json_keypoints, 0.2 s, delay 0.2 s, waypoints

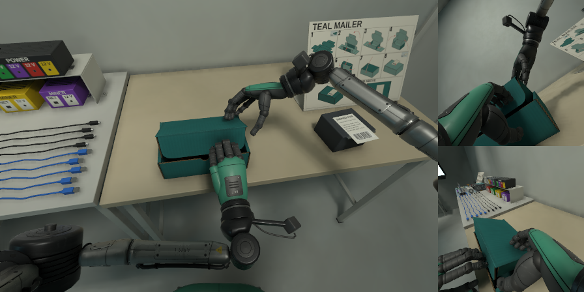R 525 -58 920, -48 45 -75, 67 74 1, 73, tips 15 3 124, 21 91 125, 3 91 126, -12 92 122, -27 92 108. L 439 -29 868, 81 11 -58, -57 -9 -81, 57, tips 15 -11 124, 20 -83 125, 4 -83 125, -12 -83 121, -27 -85 110. Base. Head 0 42. Camera 142 0 1279, 64 0 -77, 0 -100 0
{"right": {"points": [582.4, -111.8, 1010.7, 493.5, -92.6, 919.8, 555.6, -23.9, 920.7], "thumb": [15.2, 3.0, 124.3], "index": [20.6, 90.8, 125.3], "middle": [3.4, 90.5, 125.6], "ring": [-12.0, 92.1, 122.1], "little": [-27.1, 91.7, 108.3]}, "left": {"points": [342.6, -42.0, 937.3, 417.3, -32.1, 836.4, 461.5, -25.6, 899.0], "thumb": [14.9, -10.8, 124.2], "index": [20.4, -82.7, 125.5], "middle": [3.9, -82.7, 125.0], "ring": [-12.3, -83.0, 121.2], "little": [-27.2, -85.3, 109.5]}, "base": [0.0, 0.0, 0.000], "head": [0.000, 0.734]}

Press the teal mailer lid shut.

{"right": {"points": [575.3, -109.6, 1007.9, 488.8, -93.2, 914.1, 550.9, -24.4, 914.6], "index": [20.6, 91.0, 125.2], "middle": [3.4, 89.4, 125.1], "ring": [-13.0, 89.0, 122.0], "little": [-27.3, 92.6, 108.2]}, "left": {"points": [343.0, -41.1, 923.5, 417.3, -31.9, 822.1, 461.8, -25.8, 884.5], "thumb": [14.7, -10.8, 124.1], "index": [20.7, -83.4, 126.1], "middle": [4.1, -82.4, 125.3], "ring": [-12.3, -83.2, 121.2], "little": [-28.0, -85.1, 109.4]}, "base": [-0.1, -0.1, 0.000], "head": [0.002, 0.734]}
